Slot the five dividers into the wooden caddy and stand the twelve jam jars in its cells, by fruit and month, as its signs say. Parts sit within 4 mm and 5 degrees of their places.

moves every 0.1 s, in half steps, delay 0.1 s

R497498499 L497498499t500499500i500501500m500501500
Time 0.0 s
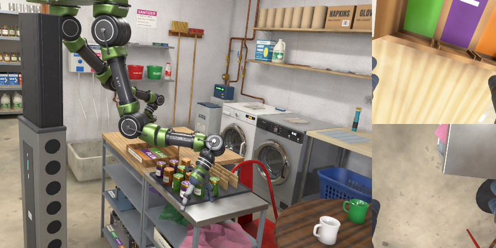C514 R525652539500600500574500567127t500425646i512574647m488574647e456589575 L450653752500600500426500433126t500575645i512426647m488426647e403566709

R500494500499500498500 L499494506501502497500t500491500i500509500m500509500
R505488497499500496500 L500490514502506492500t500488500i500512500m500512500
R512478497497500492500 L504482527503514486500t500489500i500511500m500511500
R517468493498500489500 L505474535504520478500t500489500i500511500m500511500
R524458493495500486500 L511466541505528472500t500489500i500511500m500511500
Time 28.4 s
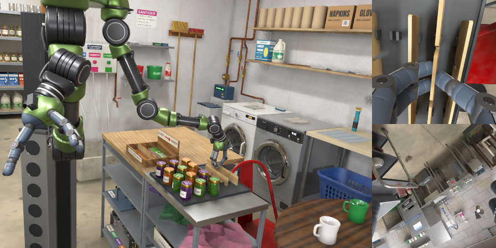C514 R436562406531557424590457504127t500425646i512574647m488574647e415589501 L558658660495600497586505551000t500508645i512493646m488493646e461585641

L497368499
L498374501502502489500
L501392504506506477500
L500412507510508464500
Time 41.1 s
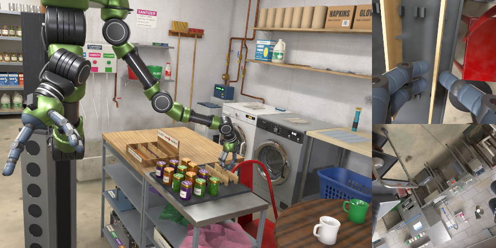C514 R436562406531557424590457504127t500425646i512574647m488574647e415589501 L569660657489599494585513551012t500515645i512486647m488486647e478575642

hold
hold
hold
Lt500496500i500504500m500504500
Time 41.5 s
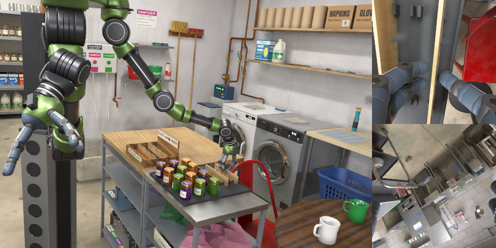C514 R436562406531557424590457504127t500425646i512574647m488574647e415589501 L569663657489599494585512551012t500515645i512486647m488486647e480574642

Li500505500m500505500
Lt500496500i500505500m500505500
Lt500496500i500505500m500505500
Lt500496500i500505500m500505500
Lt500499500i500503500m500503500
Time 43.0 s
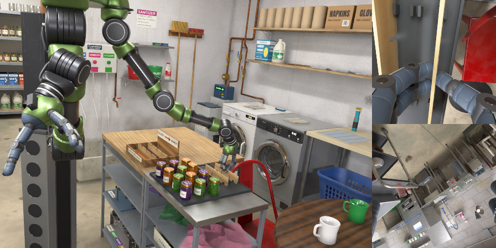C514 R436562406531557424590457504127t500425646i512574647m488574647e415589501 L569663657489599494585512551000t500508644i512493646m488493646e480574642

L493430500500496500500
L482408502500490500500
L462388509500482500500
L444380517500476500500
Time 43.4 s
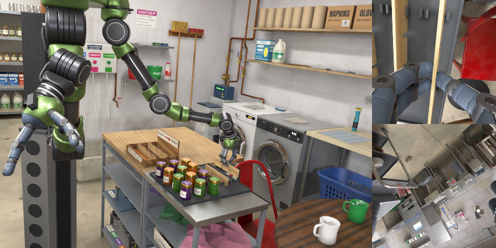C514 R436562406530557424590457504127t500425646i512574647m488574647e415589501 L568652657490599494584512553000t500508644i512493646m488493646e476577642

L420384528500472500500
L402396538498468501500
L387416548499466503500
L379430553499464503500
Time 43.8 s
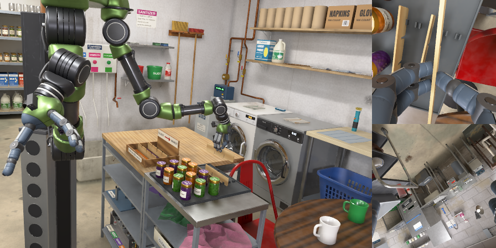C514 R436562406531557424590457504127t500425646i512574647m488574647e415589501 L556634661492599492575512566000t500508644i512493646m488493646e464584641

L372446558499462503500
L367456561499462503500
L366466562499460503500
L365474565501458502500
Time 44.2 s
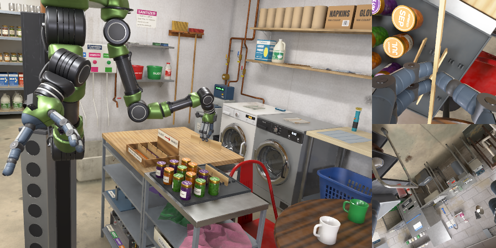C514 R436562406531557424590457504127t500425646i512574647m488574647e415589501 L536625669493599490560512579000t500508644i512493646m488493646e450589642

L365482568501456502500
L365488572501456502500
L366492574498454501500
L369494577500454500500
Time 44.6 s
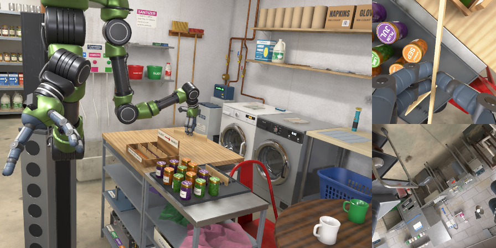C514 R436562406531557424590457504127t500425646i512574647m488574647e415589501 L515622680496599489539512591000t500508644i512493646m488493646e436592641

L370498579501454502500
L372500582501454502500
L374500586499452503500
L377500589499452503500
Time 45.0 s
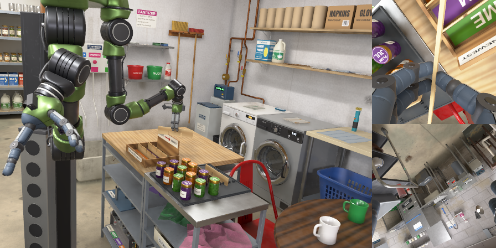C514 R436562406531557424590457504127t500425646i512574647m488574647e415589501 L494622692499599488515512598000t500508644i512493646m488493646e426593638

L378500591501452502500
L380500594501454502500
L381500595501456502500
L384502596501456502500
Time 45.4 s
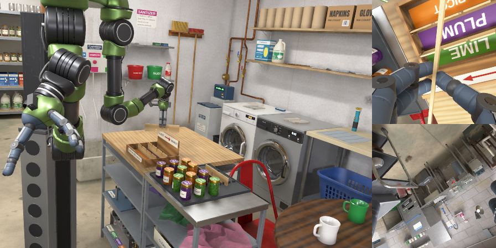C514 R436562406531557424590457504127t500425646i512574647m488574647e415589501 L475621706502599487488513598000t500508644i512493646m488493646e423593636

L388518595501458502500
L395538591501460502500
L418572578501464502500
L442602561501466502500
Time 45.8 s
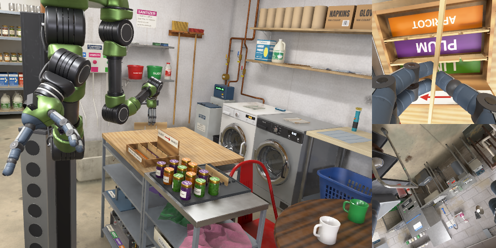C514 R436562406531557424590457504127t500425646i512574647m488574647e415589501 L458625721505599488466513593000t500508644i512493646m488493646e424593638

L469612540501472502500
L485606525500478500500
L496580512502486499500
L500554507502490499500
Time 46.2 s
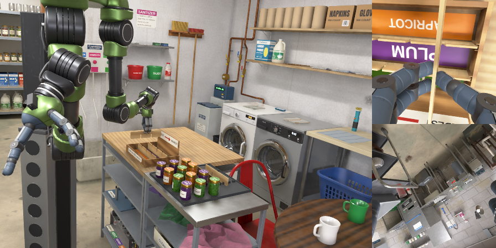C514 R436562406531557424590457504127t500425646i512574647m488574647e415589501 L453641727506599488452513587000t500508644i512493646m488493646e424593640

L499530503
hold
L498504501
hold
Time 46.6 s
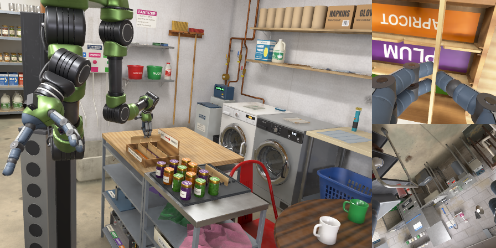C514 R436562406531557424590457504127t500425646i512574647m488574647e415589501 L453647728507599489449513585000t500508644i512493646m488493646e424593640

hold
L503508505
L506516508501502502500
L510524510
L511526509
L511526509500500500500
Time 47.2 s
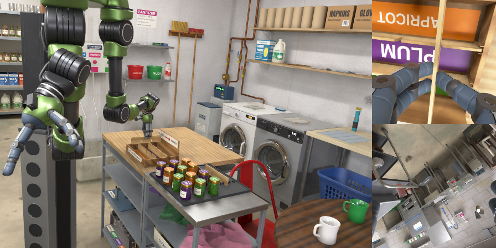C514 R436562406531557424590457504127t500425646i512574647m488574647e415589501 L454649729506599490450512586000t500508644i512493646m488493646e425593641

L510522508
L506524505t500482491i500517492m500517492
L501526502
L500530500
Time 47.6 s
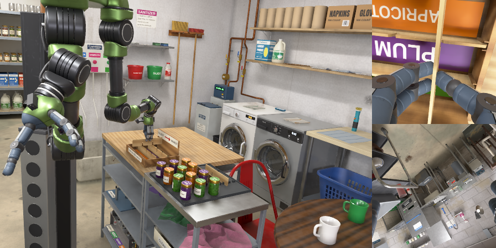C514 R436562406531557424590457504127t500425646i512574647m488574647e415589501 L456653730506599490450512586000t500508644i512493646m488493646e426593642

L498534501
L498540501
L498542501
L498536501
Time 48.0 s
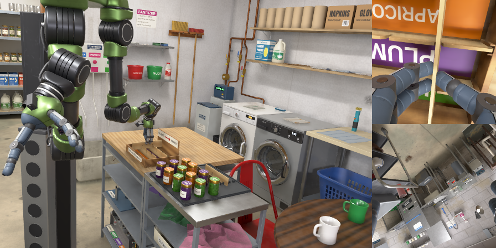C514 R436562406531557424590457504127t500425646i512574647m488574647e415589501 L456658730506599490450512586000t500508644i512493646m488493646e426593643

L497526499
L497514499
hold
hold
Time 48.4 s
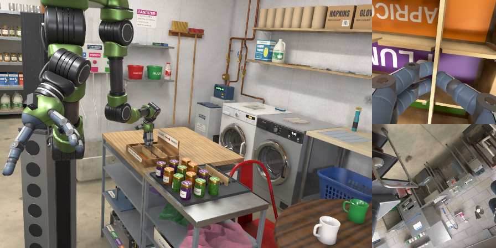C514 R436562406531557424590457504127t500425646i512574647m488574647e415589501 L456663730506599490450512586000t500508644i512493646m488493646e426593643

L498500501
hold
L498500501
Lt500491496i500509496m500509496
Lt500501500i500501500m500501500
Lt500502500i500499500m500499500
Lt500502500i500497500m500497500
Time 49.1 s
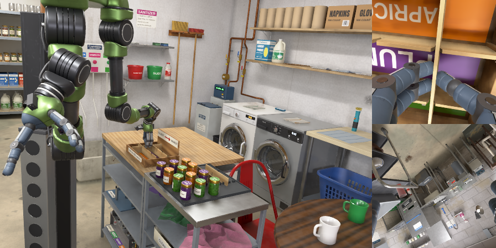C514 R436562406531557424590457504127t500425646i512574647m488574647e415589501 L455663730506599490450512586000t500510644i512493646m488493646e426593643

Lt500503500i500496500m500496500
Li500496500m500496500
Li500496500m500496500
Li500497500m500497500
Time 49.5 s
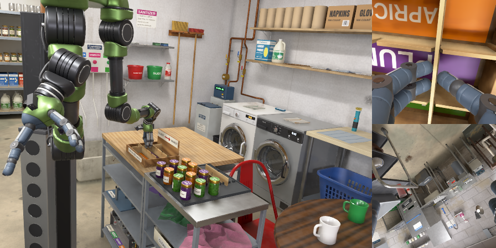C514 R436562406531557424590457504127t500425646i512574647m488574647e415589501 L455663730506599490450512586006t500513645i512489647m488489647e426593643

Lt500501501
Lt500501501i500498500m500498500
Lt500501501i500499500m500499500
Lt500501500
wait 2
L498482501
L499460498
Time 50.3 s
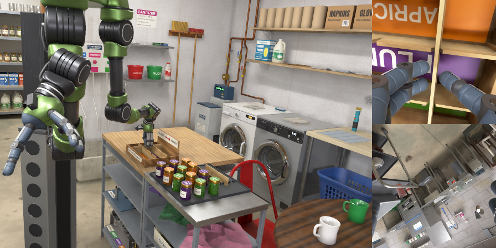C514 R436562406531557424590457504127t500425646i512574647m488574647e415589501 L455663730506599490450512586012t500515645i512486647m488486647e426593643

L504430495500508500500
L513408487500516500500
L534394472500524500500
L555392453500530500500
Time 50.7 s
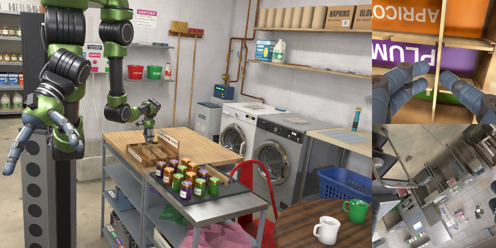C514 R436562406531557424590457504127t500425646i512574647m488574647e415589501 L456654729506599490452512587012t500515645i512486647m488486647e425593642

L579404434500536500500
L592420423498540501500
L603440413497544499500
L609454408497546499500
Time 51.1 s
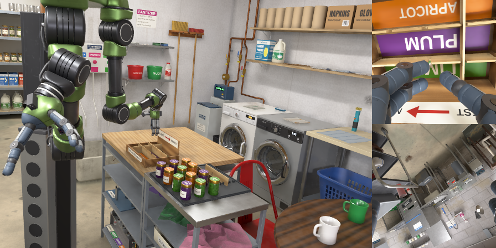C514 R436562406530557424590457504127t500425646i512574647m488574647e415589501 L467639721503599490469511594012t500515645i512486647m488486647e424593638

L613466406499548498500
L614474405499550498500
L614482405499552498500
L616488407497552499500
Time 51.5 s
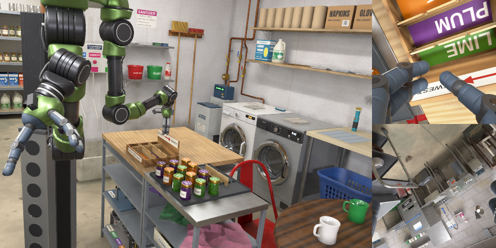C514 R436562406530557424590457504127t500425646i512574647m488574647e415589501 L485632706500599489494511599012t500515645i512486647m488486647e424593637

L616494407497552499500
L614498405497552499500
L614500405499552498500
L613502406499552498500
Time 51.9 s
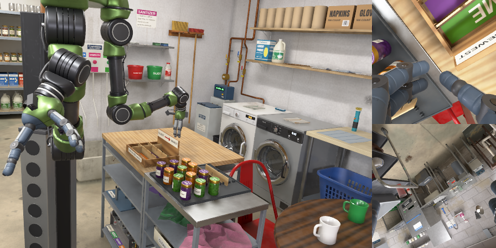C514 R436562406530557424590457504127t500425646i512574647m488574647e415589501 L504631691496599489523512597012t500515645i512486647m488486647e429593639

L614506405498552497500
L614512405499552498500
L616516404499550498500
L614522405499548498500
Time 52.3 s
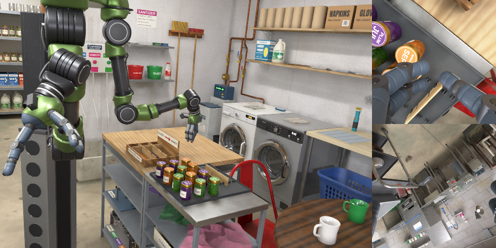C514 R436562406531557424590457504127t500425646i512574647m488574647e415589501 L522631676493599490550512586012t500515645i512486647m488486647e437592640

L613532406499546498500
L609542408499544498500
L602560416499542498500
L592576423499538498500
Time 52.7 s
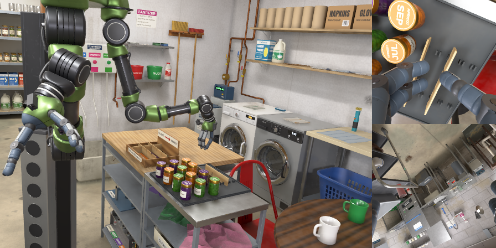C514 R436562406531557424590457504127t500425646i512574647m488574647e415589501 L541636661491599492570512570012t500515645i512486647m488486647e449590640

L570586440499532498500
L548584460498526497500
L524570479498518497500
L510550493
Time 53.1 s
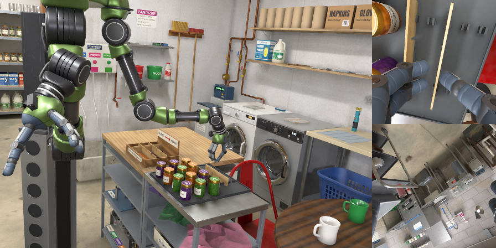C514 R436562406531557424590457504127t500425646i512574647m488574647e415589501 L554649650489599494583512555012t500515645i512486647m488486647e459586638

L502528499499506498500
hold
hold
hold
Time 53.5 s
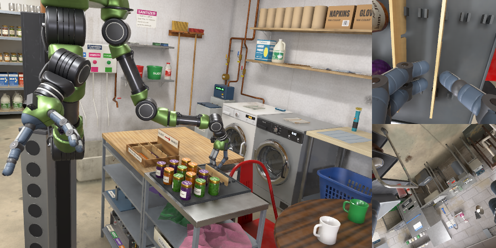C514 R436562406531557424590457504127t500425646i512574647m488574647e415589501 L555655649489599494585512551012t500515645i512486647m488486647e461585638

hold
L498512501
L498524501
L498536501
L498536501
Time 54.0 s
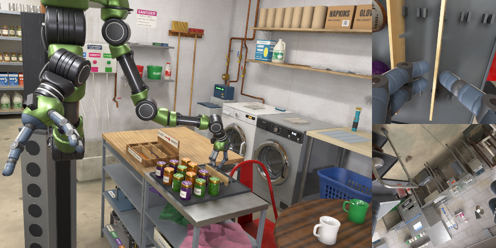C514 R436562406531557424590457504127t500425646i512574647m488574647e415589501 L555657649490599494585512551012t500515645i512486647m488486647e461585638

L498530501
L498522501
hold
hold
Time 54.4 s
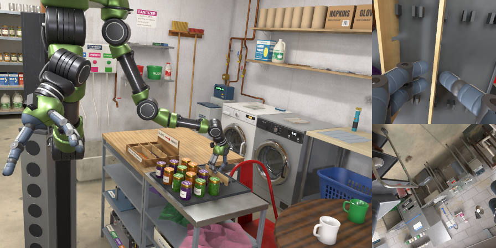C514 R436562406531557424590457504127t500425646i512574647m488574647e415589501 L555662649489599494585512551012t500515645i512486647m488486647e462585638

hold
Lt500496500i500504500m500504500
Lt500495500i500505500m500505500
Li500505500m500505500
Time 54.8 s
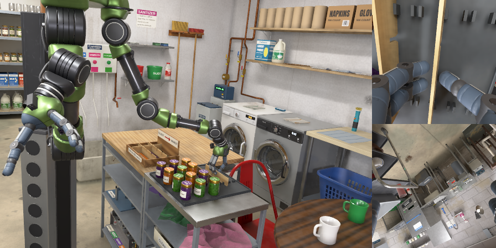C514 R436562406531557424590457504127t500425646i512574647m488574647e415589501 L555663649490599494585512551009t500514645i512487647m488487647e462585638

Lt500495500i500505500m500505500
Lt500495500i500505500m500505500
Lt500499500i500503500m500503500
Lt500492496i500506497m500506497
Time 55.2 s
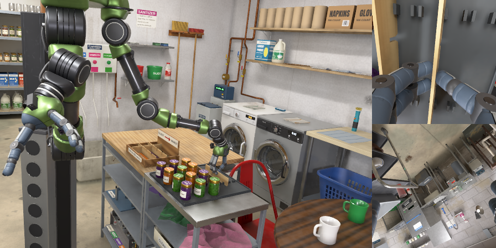C514 R436562406531557424590457504127t500425646i512574647m488574647e415589501 L555663649490599494585512551001t500510646i512492647m488492647e462585638

Lt500484491i500512493m500512493
Lt500479487i500516491m500516491
Lt500480489
Li500516492m500516492
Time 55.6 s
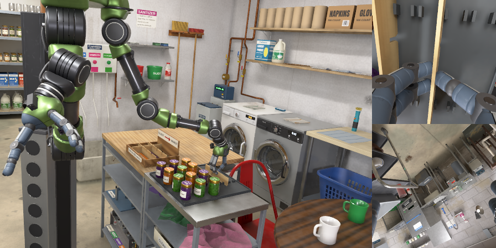C514 R436562406531557424590457504127t500425646i512574647m488574647e415589501 L555663649490599494585512551000t500508644i512493646m488493646e462585638

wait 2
L498480501
L498460501500498500500
L491428501500494500500
L482404502500486500500
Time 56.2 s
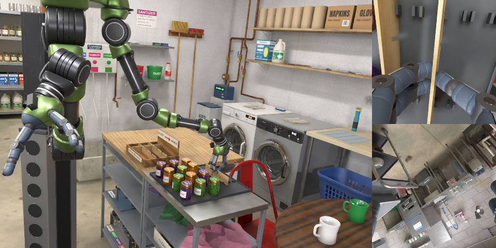C514 R436562406531557424590457504127t500425646i512574647m488574647e415589501 L556661649490599494585512551000t500508644i512493646m488493646e462585638

L462384509500478500500
L444376517500472500500
L421380530498466501500
L403392542498462501500
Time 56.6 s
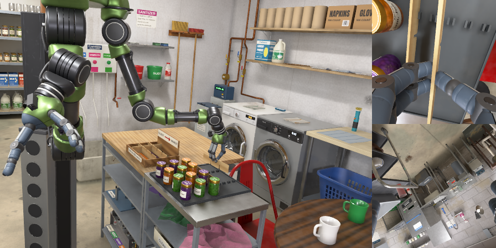C514 R436562406530557424590457504127t500425646i512574647m488574647e415589501 L551644649491599493580511559000t500508644i512493646m488493646e456587638

L386410553499458503500
L376428560499456503500
L369444567499454503500
L367458571501452502500
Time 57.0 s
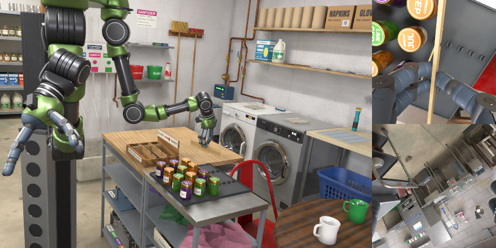C514 R436562406531557424590457504127t500425646i512574647m488574647e415589501 L535629656493599491565512575000t500508644i512493646m488493646e444591638

L365470575501452502500
L364478578501450502500
L367486581499448503500
L369492585499446503500
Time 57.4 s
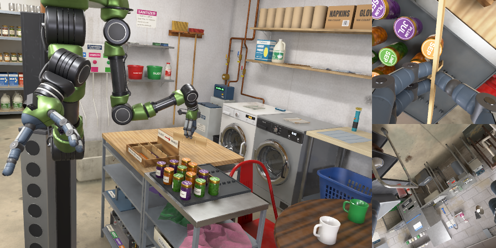C514 R436562406531557424590457504127t500425646i512574647m488574647e415589501 L514623667496599489544512589000t500508644i512493646m488493646e430593638

L374498588499446503500
L378500591501448502500
L383502594501448502500
L385502598501446502500
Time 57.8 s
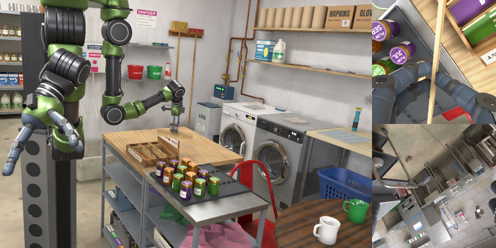C514 R436562406531557424590457504127t500425646i512574647m488574647e415589501 L494621681499599487516513598000t500508644i512493646m488493646e420593634

L386502602501446502500
L385504605501446502500
L389516607501448502500
L397534604501450502500
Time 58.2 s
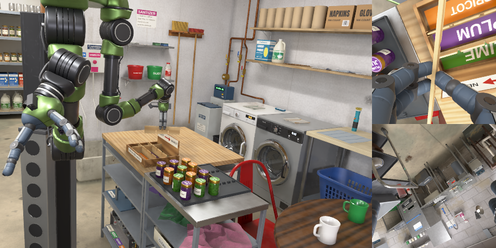C514 R436562406531557424590457504127t500425646i512574647m488574647e415589501 L476621696502599487487513598000t500508644i512493646m488493646e418593631

L418570590501454502500
L442602571501458502500
L467616547501466502500
L484610530501472502500
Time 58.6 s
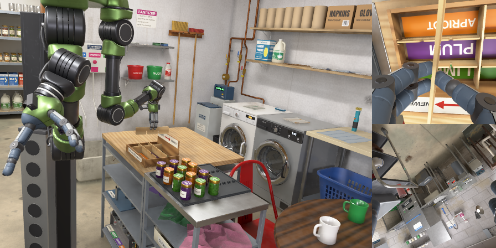C514 R436562406531557424590457504127t500425646i512574647m488574647e415589501 L463630710506599488462513591000t500508644i512493646m488493646e420593631

L496584515501482502500
L500556507500488500500
L501530504
L499514503
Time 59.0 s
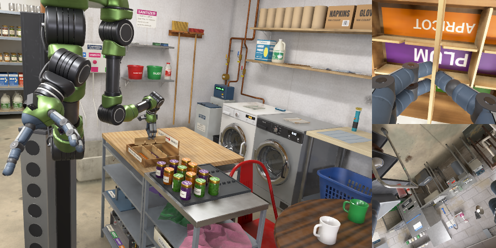C514 R436562406531557424590457504127t500425646i512574647m488574647e415589501 L461645714506599489451513586000t500508644i512493646m488493646e421593632

Lt500482491i500517492m500517492
hold
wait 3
L505508504
L511516505498500501500
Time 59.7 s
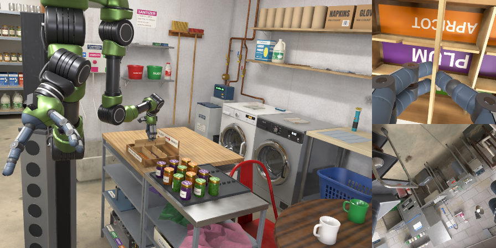C514 R436562406531557424590457504127t500425646i512574647m488574647e415589501 L461647714507599489450513585000t500508644i512493646m488493646e421593632

L513524508
L513526508
L510526508
L510522508
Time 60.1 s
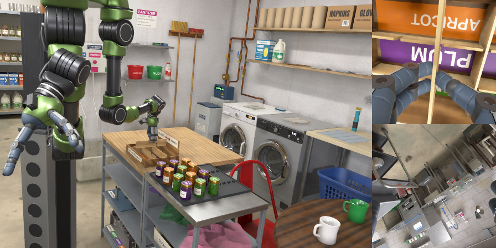C514 R436562406531557424590457504127t500425646i512574647m488574647e415589501 L463650715506599488449513585000t500508644i512493646m488493646e422593634

L506522505
L502524503
L499530503
L499536503
